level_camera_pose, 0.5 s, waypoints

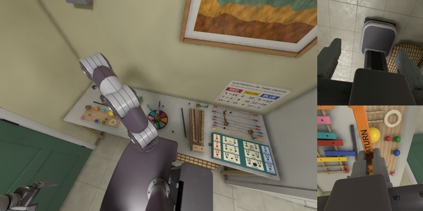R -377 688 463, -14 99 2, -14 0 -99, 13. L -505 611 -100, 0 100 0, 26 0 97, 94. Base. Head -75 58. Camera 923, 0 85 53, 100 0 0
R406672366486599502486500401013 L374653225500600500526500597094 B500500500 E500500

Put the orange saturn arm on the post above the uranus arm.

R406672366486599502486500401000 B430501500
